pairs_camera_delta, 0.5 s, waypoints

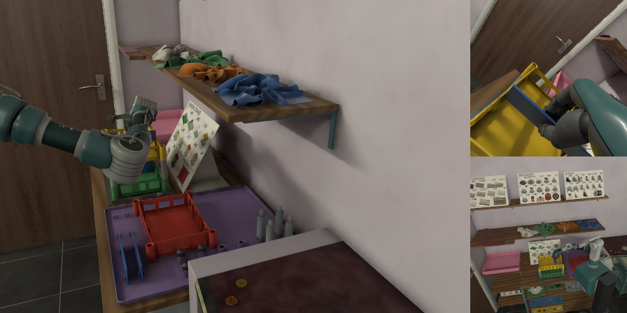R -389 -75 1367, -14 73 67, -51 -63 58, 0, tips 15 37 124, 21 53 126, 4 50 125, -13 47 122, -28 48 110. Base. Camera 679, 1 -92 -38

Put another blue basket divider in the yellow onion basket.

position x=-2 y=-1 z=+5 rotation rx=-7.2 ry=+1.3 rz=-2.6 thumb thumb_x=-1 thumb_y=+14 thumb_z=-5 index index_x=-1 index_y=-10 index_z=-4 middle middle_x=+1 middle_y=-3 middle_z=-2 ring ring_x=+0 ring_y=-2 ring_z=+0 little little_x=+0 little_y=+1 little_z=+0 | base forward=+0 left=+0 turn_left=+0.0
